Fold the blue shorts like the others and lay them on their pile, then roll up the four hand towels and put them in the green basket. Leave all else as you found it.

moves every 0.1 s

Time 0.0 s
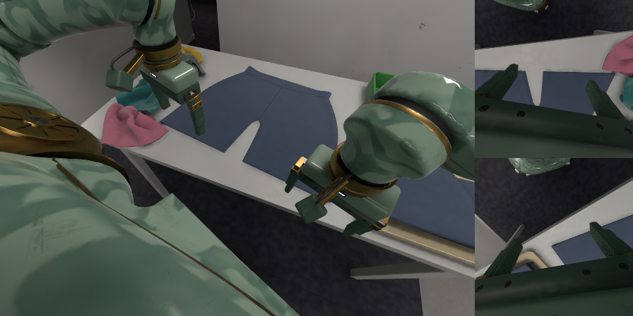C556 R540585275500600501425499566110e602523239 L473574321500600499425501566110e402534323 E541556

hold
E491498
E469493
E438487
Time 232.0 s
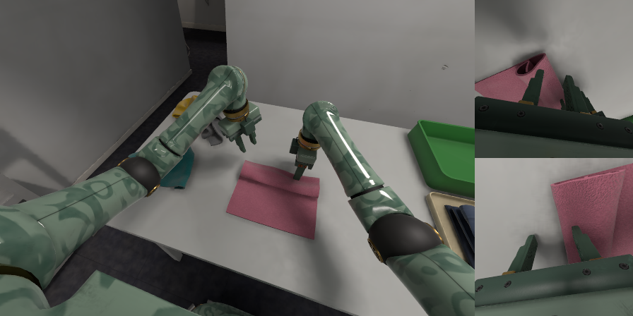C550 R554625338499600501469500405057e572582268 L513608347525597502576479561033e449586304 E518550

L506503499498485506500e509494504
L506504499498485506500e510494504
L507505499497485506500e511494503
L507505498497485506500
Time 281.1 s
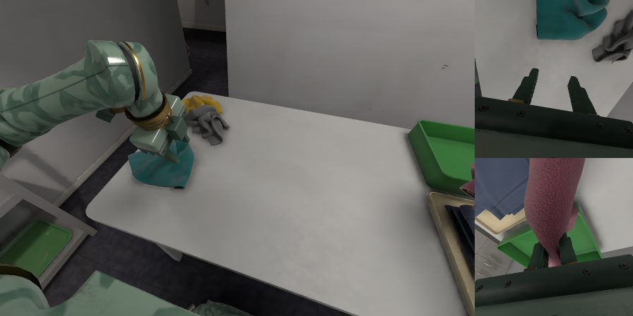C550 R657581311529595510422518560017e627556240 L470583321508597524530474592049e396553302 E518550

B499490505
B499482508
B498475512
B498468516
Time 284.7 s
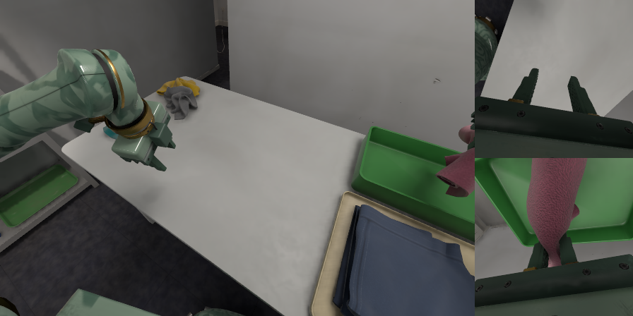C549 R645581329528595513416518551017e624557255 L458584315505597525518474595049e388553288 E511549

E372483
E360482
E361482
E375483
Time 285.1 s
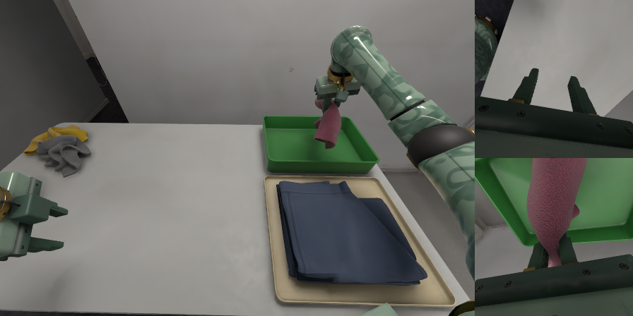C545 R568583388516595526402518498017e590558315 L417585277491597524465474590049e373555216 E478545

E402487
E438492
hold
hold
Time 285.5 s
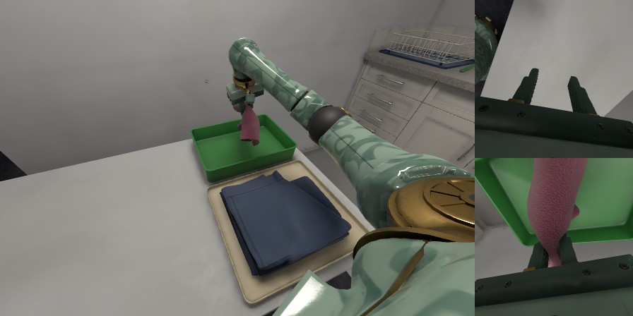C542 R510584400507595530408517465017e555560338 L405587245483597519437474573049e383556173 E459542

hold
hold
hold
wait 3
R497504502
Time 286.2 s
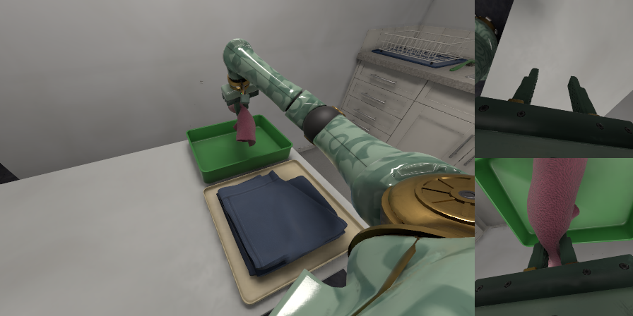C542 R507584400506595530409518464017e554560339 L405587244483597519436474572049e384556171 E458542

R493510506500499500497
R491516509
R491519511501499500496
R494521511
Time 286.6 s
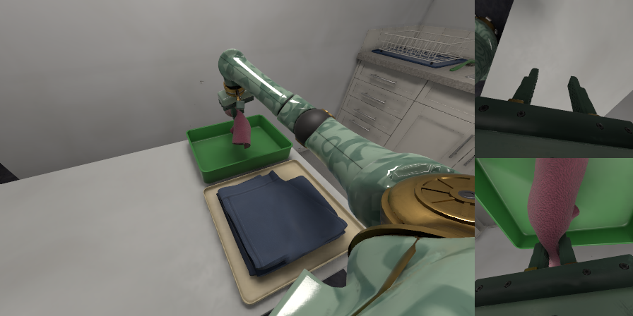C542 R504592405506595530409518463015e549561338 L405587244483597519436474572049e384556171 E458542

R497521511501499500500
R500520510
R504520509502499499500
R511519508502499497500
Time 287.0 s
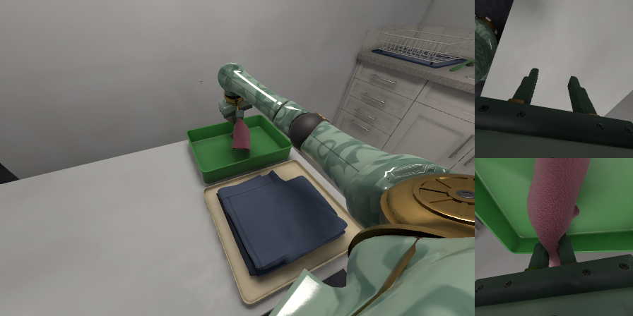C542 R504601409507595531409519462015e546563338 L405587244483597519436474572049e384556171 E458542

R517518508502499497500
R520518508502500497500
R521518508502500497500
R519518507501500496500
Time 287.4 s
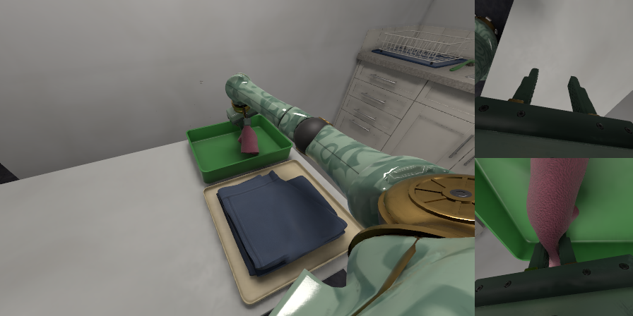C542 R512609413512594533410524463015e549566337 L405587244483597519436474572049e384556171 E458542

R519517507501500496500
R518516507502499497500
R520516507502499497500
R520516507502500497500
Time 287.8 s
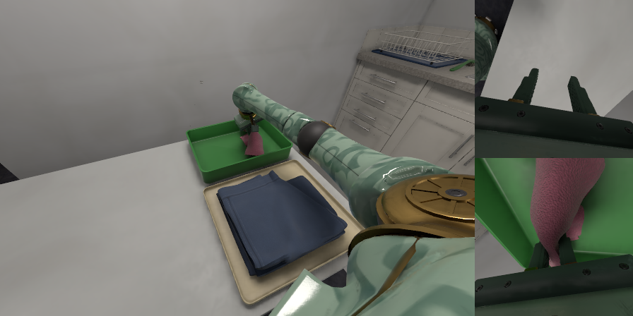C542 R520617416516592535412529463015e552568336 L405587244483597519436474572049e384556171 E458542

R519515508502500497500
R520515508501500497500
R520514507501500497500
R516510506
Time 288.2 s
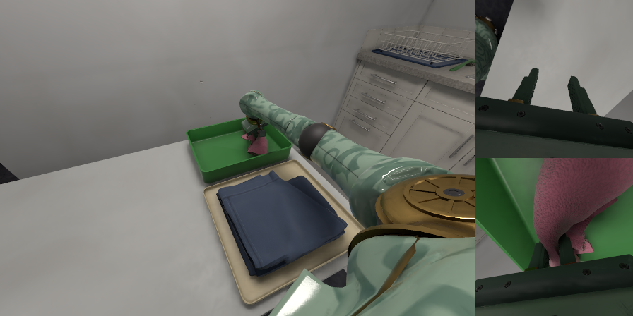C542 R529623419520591536413533464015e552569336 L405587244483597519436474572049e384556171 E458542

R511507504
R506503502501500499500
hold
hold
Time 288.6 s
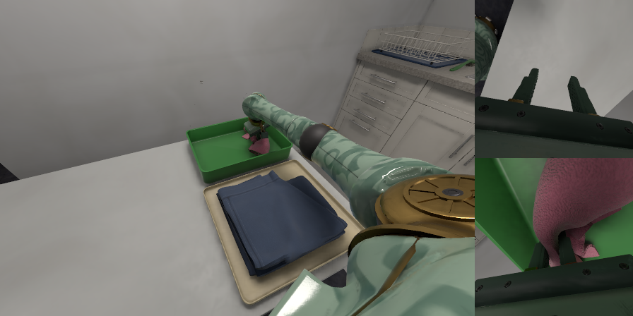C542 R531625420521591537413534464015e553569336 L405587244483597519436474572049e384556171 E458542

R500494500500500501500
R499489500499500502500
R498482499498500503500
R496478498498500504500
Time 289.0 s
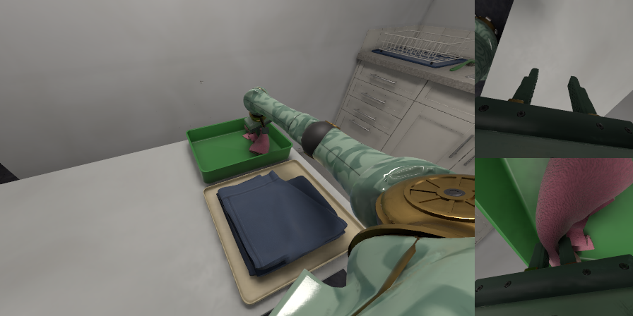C542 R530619420517592535412530463015e554568336 L405587244483597519436474572049e384556171 E458542

R495476498498500506500
R495477498497500506500
R495482497497500505500
R496487498498500504500
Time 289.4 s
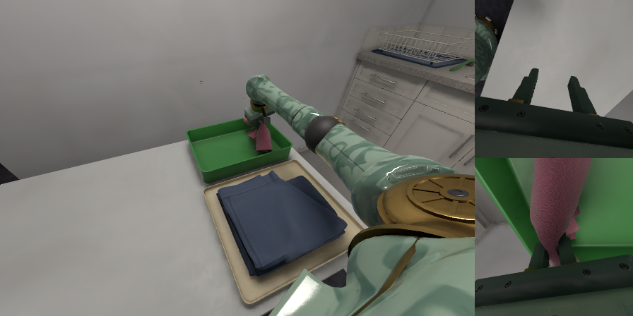C542 R528611419510594532410522462015e556565337 L405587244483597519436474572049e384556171 E458542

R498493499
hold
hold
hold
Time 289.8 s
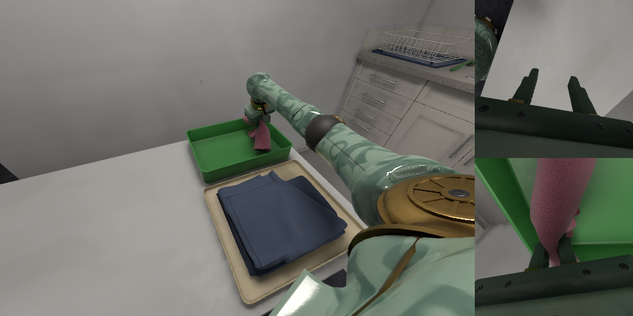C542 R528610419509594531410521462015e556564337 L405587244483597519436474572049e384556171 E458542

hold
hold
hold
hold
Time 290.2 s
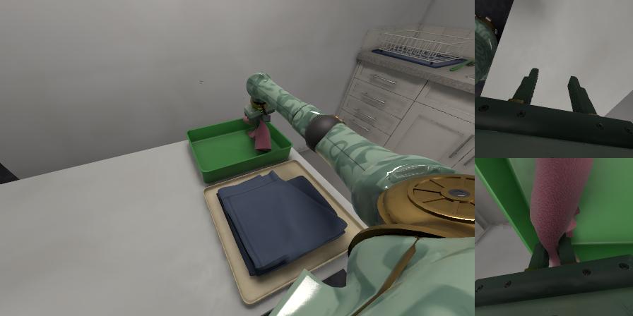C542 R527610419509594532410521462015e556564337 L405587244483597519436474572049e384556171 E458542

hold
hold
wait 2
R503496497499500501500
R507493495
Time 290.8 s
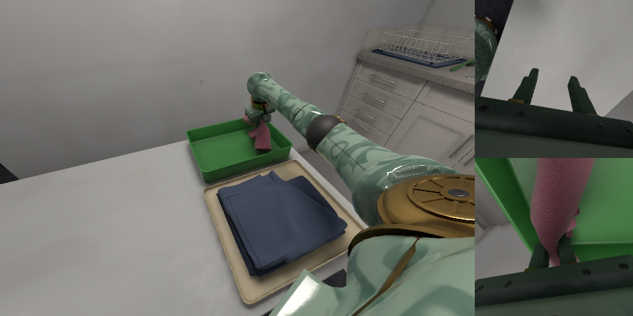C542 R528609418508595531410520462015e556564337 L405587244483597519436475572049e384556171 E458542

R512491492498500501500
R514491489497500502500
R515494487496500502500
R517498486
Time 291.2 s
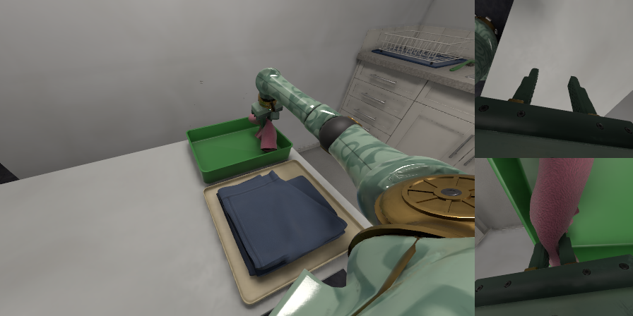C542 R534606414507596528409517462015e564565336 L405587244483597519436474572049e384556171 E458542

R518501485498501500500e525499495
R516503486498501500500e523498495
R509508493499500499500
R502512501500500497500
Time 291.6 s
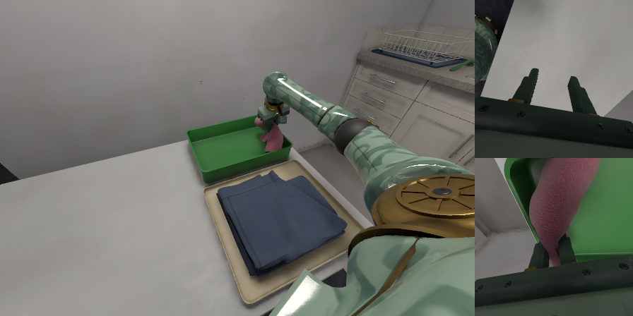C542 R539609410508596527409518462015e573565334 L405586244483597519436474572049e384556171 E458542

R497515506501500497500
R494515509502499497500
R493514511502500496500
R492513512503500496500
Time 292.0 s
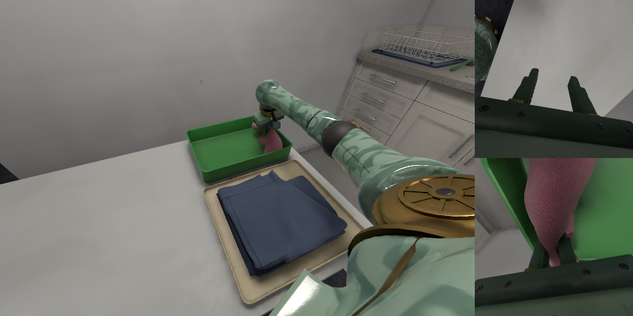C542 R537615414514595529410524463015e566567335 L405586244483597519436474572049e384556171 E458542

R491513512504499496500
R491513511504499497500
R492514510504499497500
R492514509504499497500
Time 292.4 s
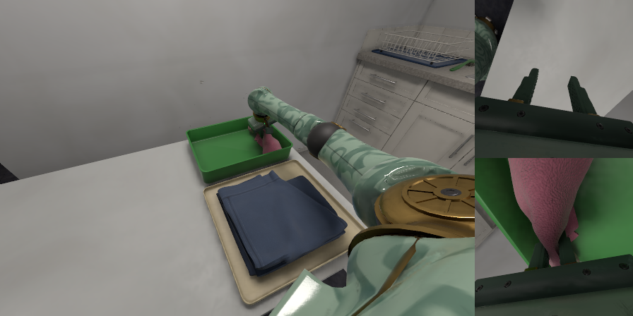C542 R533622419518593533412530463015e558568336 L405586244483597519436474572049e384556171 E458542

R493511506504499497500
R495508504
hold
R500501501501500499500
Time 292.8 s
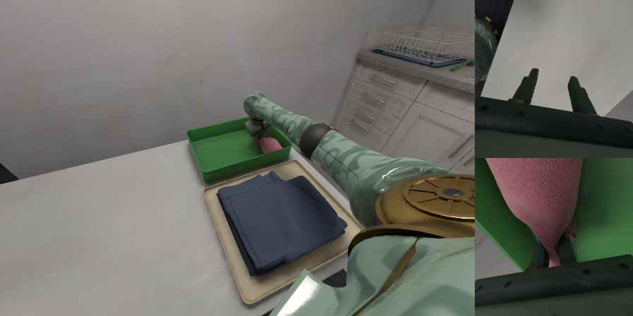C542 R531624420519591536413533463015e553569336 L405586244483597519436474572049e384556171 E458542

hold
hold
hold
R500499499500500500510
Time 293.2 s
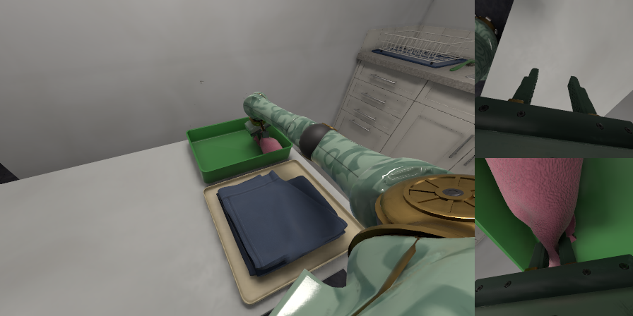C542 R531625420520591536413534464016e553569336 L405586244483597519436474572049e384556171 E458542

R499497499500500501523
R498496499
R498496499500500502508
R499495499499500502500
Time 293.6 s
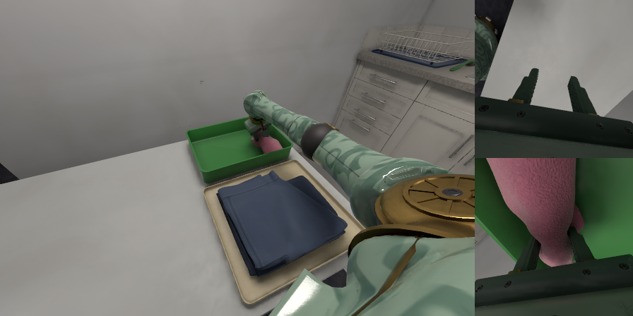C542 R531623420518592536412532464046e554569336 L405586244483597519436474572049e384556171 E458542

R499495499499500502504
R499495499
R499497498500500501500
R500498499
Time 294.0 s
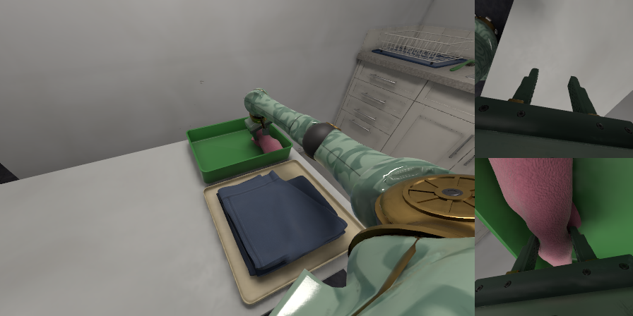C542 R530622420516592535412530463050e555569336 L405586244483597519436474572049e384556171 E458542

hold
R500499500
hold
R500498499
R500493498499500501500
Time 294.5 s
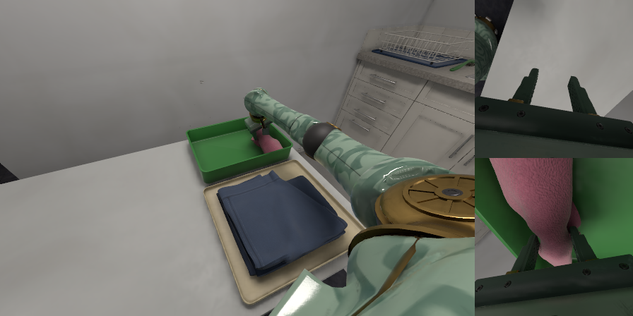C542 R530621419516592535412530463050e555569336 L405586244483597519436474572049e384556171 E458542

R499487496499500502505
R498479494498500503500
R497474492498500504500
R495471490498500504500
